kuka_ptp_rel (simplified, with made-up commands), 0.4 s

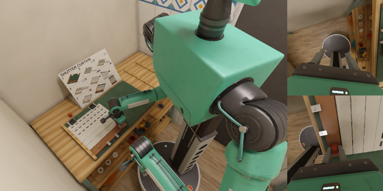R joints -20 -3 3 111 -1 -91 151, 321 -255 52, -1 0 -100, 44 -90 0, 23. L joints 18 29 -67 123 28 -102 73, 303 81 167, 0 0 -100, 0 -100 0, 74. Torso joints 945. Base. Camera 400 317 980, -27 -60 -75, -91 41 0

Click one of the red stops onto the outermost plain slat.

R: PTP_REL {A1 0.00, A2 -0.01, A3 0.02, A4 -0.16, A5 0.00, A6 0.18, A7 -0.02}
R: GRIP(0.0)
